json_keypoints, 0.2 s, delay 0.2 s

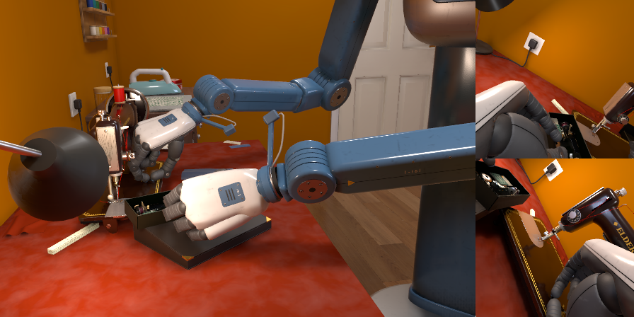R 531 -640 43, 12 -37 -92, 95 -21 22, 0, tips 24 53 154, 26 78 157, 9 62 96, -14 59 85, -30 57 77. L 651 -399 82, -23 -86 -45, -97 25 1, 1, tips 21 -50 176, 22 -82 178, 9 -62 105, -14 -57 94, -30 -55 85. Camera 1200 183 402, -75 -60 -28, -61 79 -2
{"right": {"points": [516.4, -595.5, 153.5, 521.8, -637.8, 40.9, 540.9, -642.1, 45.2], "thumb": [24.1, 52.6, 154.1], "index": [26.0, 78.0, 157.2], "middle": [8.8, 61.7, 96.4], "ring": [-14.1, 58.5, 85.2], "little": [-30.5, 56.8, 77.3]}, "left": {"points": [678.9, -295.5, 135.1, 641.0, -396.7, 81.8, 661.0, -401.9, 81.6], "thumb": [21.0, -50.0, 175.6], "index": [22.5, -82.1, 178.1], "middle": [8.9, -62.0, 105.3], "ring": [-14.2, -57.0, 93.9], "little": [-30.2, -55.1, 84.7]}}

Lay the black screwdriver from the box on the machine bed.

{"right": {"points": [516.4, -595.8, 154.0, 521.8, -638.2, 41.4, 540.8, -642.5, 45.7], "thumb": [24.5, 55.1, 152.9], "index": [26.3, 75.2, 155.8], "middle": [8.7, 62.0, 97.0], "ring": [-14.2, 58.6, 84.8], "little": [-30.2, 57.2, 76.9]}, "left": {"points": [678.3, -295.6, 133.5, 639.8, -396.4, 80.0, 660.9, -402.0, 79.7], "thumb": [20.0, -50.1, 176.8], "index": [21.5, -84.7, 179.1], "middle": [8.8, -61.7, 104.6], "ring": [-14.2, -57.1, 93.3], "little": [-29.7, -55.7, 84.4]}}
